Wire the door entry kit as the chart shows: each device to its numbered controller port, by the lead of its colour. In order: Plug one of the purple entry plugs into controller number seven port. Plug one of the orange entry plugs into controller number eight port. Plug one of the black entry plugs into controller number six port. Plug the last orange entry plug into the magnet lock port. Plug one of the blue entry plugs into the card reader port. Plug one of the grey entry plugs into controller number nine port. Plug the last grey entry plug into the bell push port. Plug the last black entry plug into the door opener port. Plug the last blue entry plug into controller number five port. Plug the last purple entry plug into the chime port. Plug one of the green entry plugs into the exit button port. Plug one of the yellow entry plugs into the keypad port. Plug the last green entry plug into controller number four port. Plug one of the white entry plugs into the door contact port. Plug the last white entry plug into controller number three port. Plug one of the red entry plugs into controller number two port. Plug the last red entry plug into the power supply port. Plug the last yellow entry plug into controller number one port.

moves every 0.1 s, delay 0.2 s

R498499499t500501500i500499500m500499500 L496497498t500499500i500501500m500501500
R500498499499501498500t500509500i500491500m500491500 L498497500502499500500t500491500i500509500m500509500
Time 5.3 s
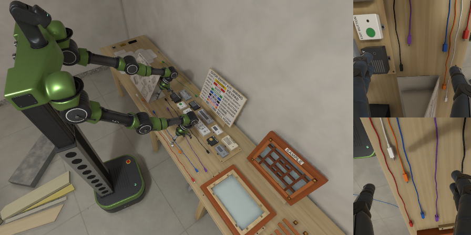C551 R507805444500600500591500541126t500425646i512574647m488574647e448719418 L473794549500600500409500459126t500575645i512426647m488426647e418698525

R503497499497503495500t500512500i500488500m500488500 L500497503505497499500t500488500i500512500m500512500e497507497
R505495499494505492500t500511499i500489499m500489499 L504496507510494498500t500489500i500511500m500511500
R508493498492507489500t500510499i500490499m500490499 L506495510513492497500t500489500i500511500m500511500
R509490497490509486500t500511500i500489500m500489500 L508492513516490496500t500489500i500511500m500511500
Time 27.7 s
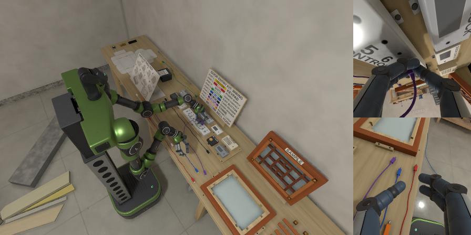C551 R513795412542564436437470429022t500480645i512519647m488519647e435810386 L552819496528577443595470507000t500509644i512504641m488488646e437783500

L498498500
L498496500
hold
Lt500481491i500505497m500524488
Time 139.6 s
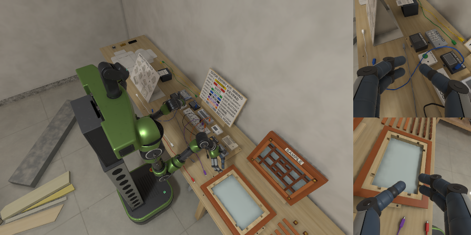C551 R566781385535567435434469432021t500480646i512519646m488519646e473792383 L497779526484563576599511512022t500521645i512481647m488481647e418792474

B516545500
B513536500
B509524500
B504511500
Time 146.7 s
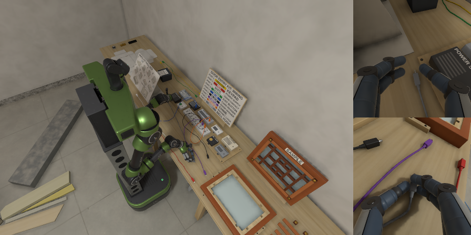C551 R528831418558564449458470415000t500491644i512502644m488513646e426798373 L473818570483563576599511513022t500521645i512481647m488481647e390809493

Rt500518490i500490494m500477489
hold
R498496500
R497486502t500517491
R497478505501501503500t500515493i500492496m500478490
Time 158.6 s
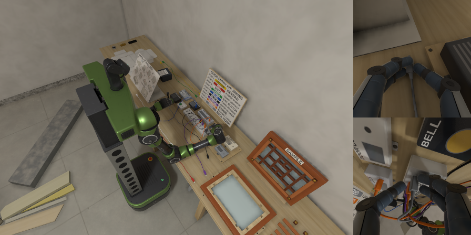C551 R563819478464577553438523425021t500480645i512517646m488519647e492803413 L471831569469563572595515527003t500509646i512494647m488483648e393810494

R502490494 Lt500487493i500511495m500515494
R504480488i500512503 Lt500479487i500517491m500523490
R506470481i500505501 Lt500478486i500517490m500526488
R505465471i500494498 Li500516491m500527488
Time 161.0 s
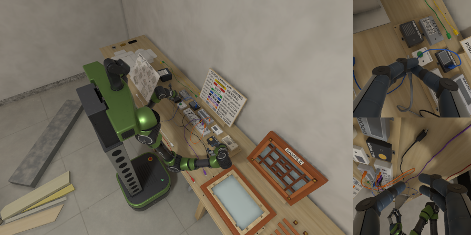C551 R559798423464577553438523425022t500480645i512519647m488519647e495802396 L494784531514585551599484499000t500505643i512502644m488484647e417808498

L530484442481515493500
L531485442481516493500
L532487443483517494500
L534489444484518495500
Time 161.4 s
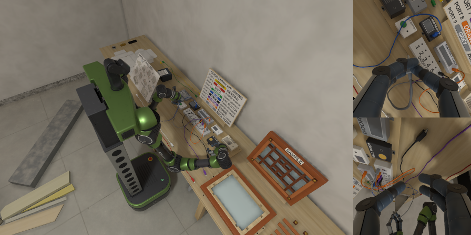C551 R559798423464577553438523425022t500480645i512519647m488519647e495802396 L505778511528592529596475487000t500505643i512502644m488484647e428806497

L537492444485519495500
L539495445486520496500
L541499446486519496500
L542502447485518497500t500481489m500527487
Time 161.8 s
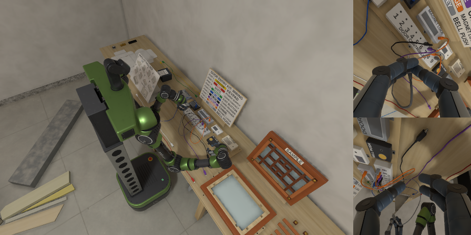C551 R559798423464577553438523425022t500480645i512519647m488519647e495802396 L517775492537593507590467472000t500505643i512502644m488484647e436803495

L543505448484516498500
L544507449483514500500
L546510451483512501500
L549513454483511503500
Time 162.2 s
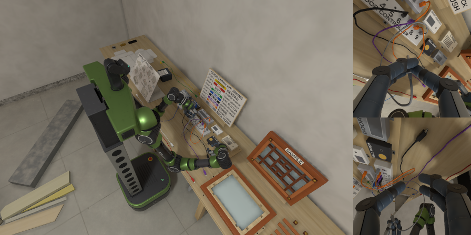C551 R559798423464577553438523425022t500480645i512519647m488519647e495802396 L532777474537591484583460461000t500505643i512502644m488484647e442800494

L552516459483509504500
L555521467482507506500
L557528475482505509500
L555535485482503511500
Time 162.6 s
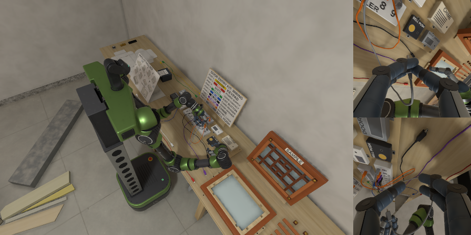C551 R559798423464577553438523425022t500480645i512519647m488519647e495802396 L549781459530588463580456460000t500505643i512502644m488484647e451794492

L550542494482500514500
L540546501483498515500
L530547503485496516500
L520546504489496515500
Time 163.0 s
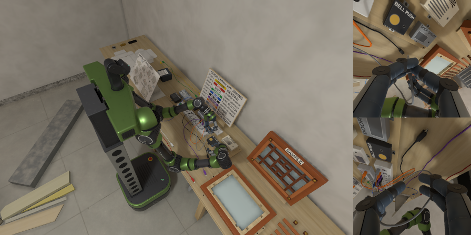C551 R559798423464577553438523425022t500480645i512519647m488519647e495802396 L566794454515583446586462466000t500505643i512502644m488484647e462787494

L512544504493496513500
L507540503496497511500
L503534503498498508500
L501525502499498506500t500482490m500528486
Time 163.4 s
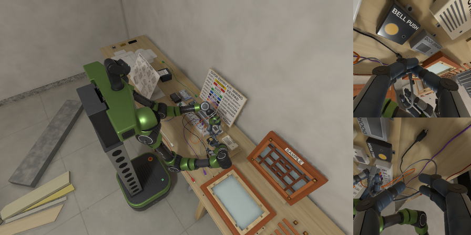C551 R559798424464577553438523425022t500480645i512519647m488519647e495802396 L571809455504578438592473472000t500505643i512502644m488484647e467782496

Lt500484492i500511493m500526487
L499506501t500490496i500507496m500521490
L499501501500500500500t500496499i500503499m500517493
Lt500495498
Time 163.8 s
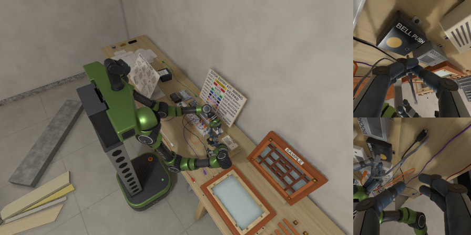C551 R559798423464577553438523425022t500480645i512519647m488519647e495802396 L572815455501577437594478474000t500506644i512502644m488485647e468780496

Lt500493497m500516493
Lm500515494
hold
L498501500500500498500
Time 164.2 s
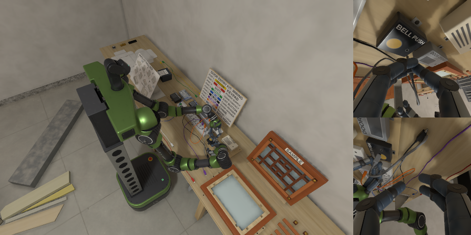C551 R559798423464577553438523425022t500480645i512519647m488519647e495802396 L572815455500577437594478474000t500508645i512501644m488486647e468780496

L498504500500500495500
L498506499
L498506499
L498506500
L498506500
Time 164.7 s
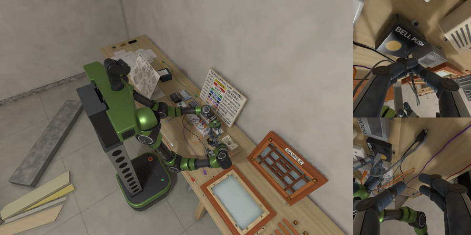C551 R559798423464577553438523425022t500480645i512519647m488519647e495802396 L572817455504577437593474474000t500508645i512501644m488486647e467782496

L498507500
L498507500
L498507499t500490495i500504497m500515493
L498508499t500487494i500506496m500517492
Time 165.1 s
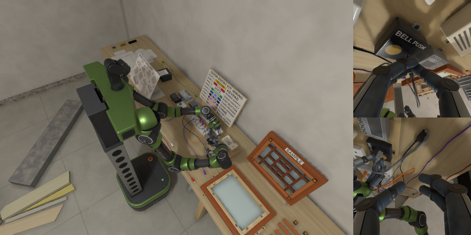C551 R559798423464577553438523425022t500480645i512519647m488519647e495802396 L572819455504577437593474474000t500508645i512502644m488486647e467782496

L498509499t500485493i500508495m500519491
L498510499t500483491i500510494m500521490
L497511499t500480490i500511494m500522490
L497511499t500478488i500512493m500524489
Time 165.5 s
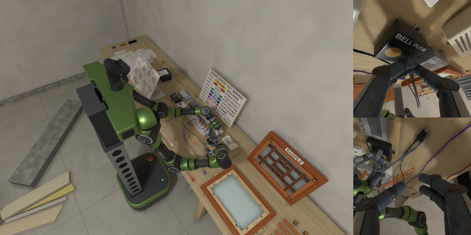C551 R559798424464577553438523425022t500480645i512519647m488519647e495802396 L572820455504577436593474474000t500507644i512502644m488486646e467782496

L497511499
L497509498
L497508498
L497509498
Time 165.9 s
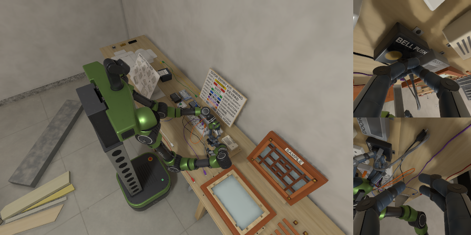C551 R559798424464577553438523425022t500480645i512519647m488519647e495802396 L572821455504577436593474474000t500507644i512503643m488486646e467782496

hold
L497508498
L497505499
L498502500
L498499500
L498497500
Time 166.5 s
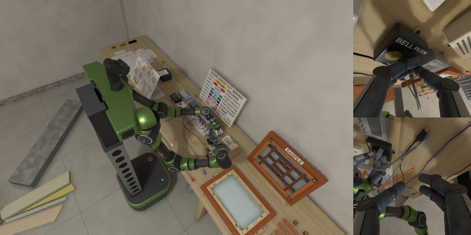C551 R559798424464577553438523425022t500480645i512519647m488519647e495802396 L572821455504577436593474474000t500507644i512503643m488486646e467782496

L498497500
L498497500
Lt500484492i500508495m500522490
Lt500490496i500504498m500517493
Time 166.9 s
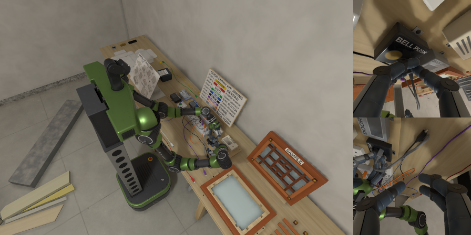C551 R559798423464577553438523425022t500480645i512519647m488519647e495802396 L572821455504577437593474474000t500506644i512503643m488486646e467782496

Li500503498
Lt500487494i500505497m500518492
R498500500499500499500 Lt500492497i500503498m500510496
R496502501496501498500 Lt500499500i500501500m500501500
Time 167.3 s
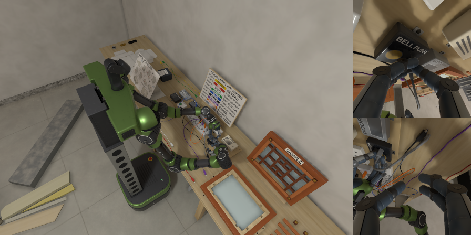C551 R559798424464577553438523425022t500480645i512519647m488519647e495802396 L572821455504577437593474474000t500507645i512502644m488486646e467782496

R495503503492501496500 Lt500501500i500499500m500499500
R493504504488502493500 L498499500t500503500i500498500m500498500
R493504505484502492500 L498500500t500504499i500496499m500497499
R492505505481502491500 Lt500508500i500488501m500494499
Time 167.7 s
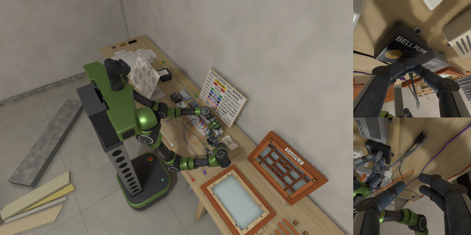C551 R558799424467582548438519424022t500480645i512519647m488519647e493803397 L572821455504577437593474474000t500509645i512501644m488483647e467782496

R492505506479502490500 L498496503500500499500t500509501i500484503m500493500
R493505505479503489500 L497487507500499497500t500507501i500485503m500497500
R493505505479503489500 L495474512501499495500t500504501i500490502m500501501
R493505505478503489500 L493461516502499494500i500494501m500504500
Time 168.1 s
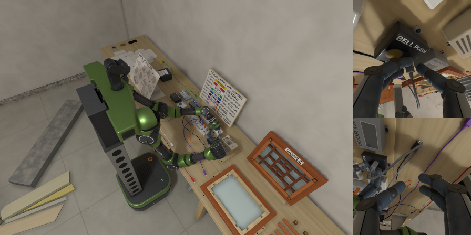C551 R557802425478593528437509423022t500480645i512519647m488519647e490805401 L572820456505577437593473474018t500518645i512487646m488477646e466783496

R492505505478503489500 L489451520504499493500
R493505505478503489500 L484444523507499492500t500501500
R493504505478503489500 L478443528512499492500
R493505505478503489500 L472448534516499492500
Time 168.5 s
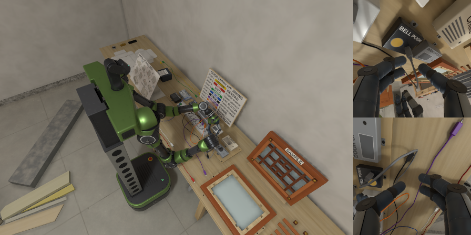C551 R555804426491599504435497424022t500480645i512519647m488519647e485806406 L569805462512579440591467474021t500519646i512482647m488481647e462786498

R493505505478503489500 L467456538520499493500
R493506505479502489500 L463467540522498494500
R494506505479502488500 L461477540524498495500
R494507505478503489500 L460487540524497497500
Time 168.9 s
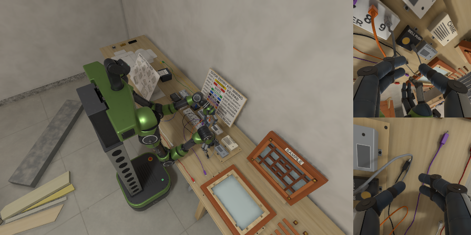C551 R554806427503598479431487429022t500480645i512519647m488519647e479808409 L560790474521588458588464468022t500520646i512481647m488481647e458790500

R494507505478503489500 L461495539525497498500
R494508505478503489500 L462501539525496500500
R495509504479502489500 L463504537524496501500
R496509503480502489500 L465505535523496502500
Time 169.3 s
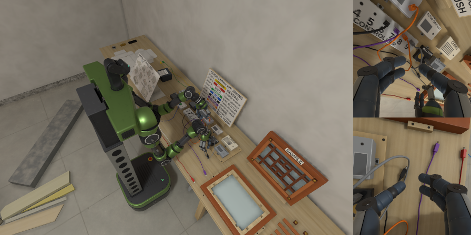C551 R552809428513588455427478435022t500480645i512519647m488519647e472809410 L547787488525596485588471463022t500520646i512481647m488481647e451795500

R497510502482502491500 L468506531521496502500
R497512502485502492500 L472507528519496503500
R497515502489501494500 L477506524516496503500
R498519501 L481506519513497503500
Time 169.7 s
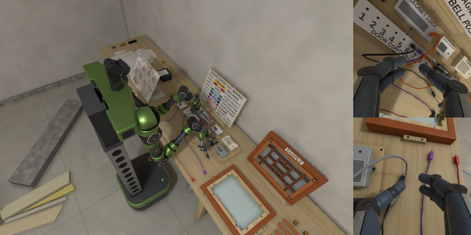C551 R552812429521575437423473442022t500480645i512519647m488519647e467809409 L537789500524597509590481461022t500520646i512481647m488481647e445798499

R498518501 L485504514510498502500
R499512500
hold
hold
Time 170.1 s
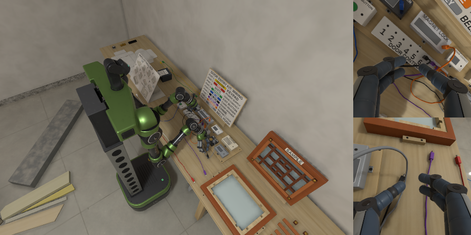C551 R551817429523571433422473444022t500480645i512519647m488519647e464810408 L531791505521595522592488462022t500520646i512481647m488481647e442800498

R499500500
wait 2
R502501502502499495500
R506504505503497490500
R510508508505494487500
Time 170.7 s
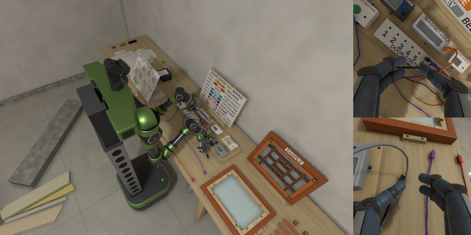C551 R551818429523571433422473444022t500480645i512519647m488519647e463810407 L531791506521595523592489462022t500520646i512481647m488481647e442800498

R512512509506491485500
R512516509506491486500
R511518508505492488500
R509518506503495492500
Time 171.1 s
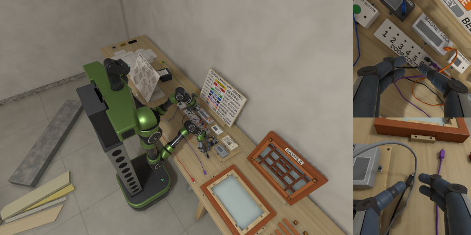C551 R555821432538570439423488438022t500480645i512519647m488519647e457810402 L531791506521595523592489462022t500520646i512481647m488481647e442800498

R506518503502497496500
R503517502
R501515501
R498510500
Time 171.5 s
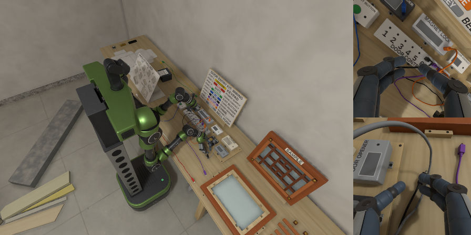C551 R559827434547568444426496433022t500480645i512519647m488519647e454810400 L531791506521595523592489462022t500520646i512481647m488481647e442800498

R497505498
R494502497500502500500
R492502496499504502500
R491502494498507504500
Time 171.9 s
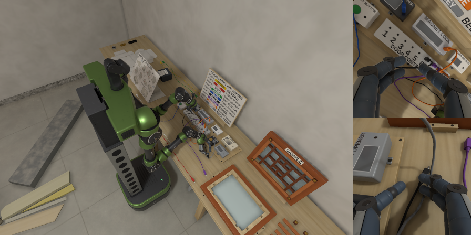C551 R559830433547568444426497433021t500480645i512519647m488518646e454810399 L531791506521595523592489462022t500520646i512481647m488481647e442800498

R493502491498510506500m500504502
R496503488497512508500m500506502
R500503486497514509500
R504503487497515510500m500508503 L499499500
